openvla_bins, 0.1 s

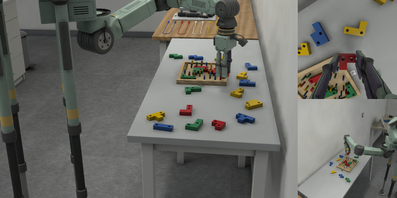R 300 -112 1752, 3 92 38, -59 32 -74, 42. Base. Camera 662, -2 -92 -39

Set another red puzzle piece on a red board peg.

127 124 142 128 106 119 77 128 128 128
